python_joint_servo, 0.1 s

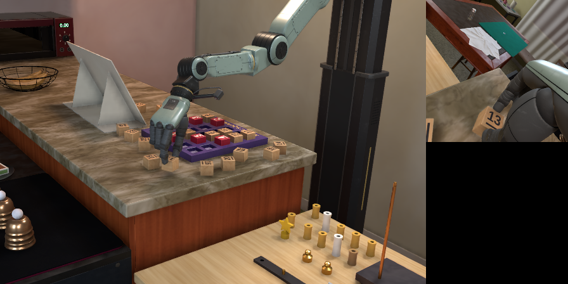R joints -6 44 48 14 -51 -22, 852 142 55, 8 3 -100, 92 39 9, 17, tips 20 32 149, 20 83 150, 8 52 86, -13 49 76. Torso joints 805. Base. Camera 1623 1278 585, -59 -73 -33, -78 62 4
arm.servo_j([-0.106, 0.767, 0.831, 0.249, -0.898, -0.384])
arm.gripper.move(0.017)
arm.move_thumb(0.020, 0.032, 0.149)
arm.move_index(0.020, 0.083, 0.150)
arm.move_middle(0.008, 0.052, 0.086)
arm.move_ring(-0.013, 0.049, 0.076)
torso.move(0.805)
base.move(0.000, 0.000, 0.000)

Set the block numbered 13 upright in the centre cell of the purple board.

arm.servo_j([-0.105, 0.767, 0.854, 0.245, -0.923, -0.376])
arm.gripper.move(0.002)
arm.move_thumb(0.020, 0.038, 0.148)
arm.move_index(0.021, 0.076, 0.149)
arm.move_middle(0.008, 0.052, 0.082)
arm.move_ring(-0.013, 0.049, 0.073)
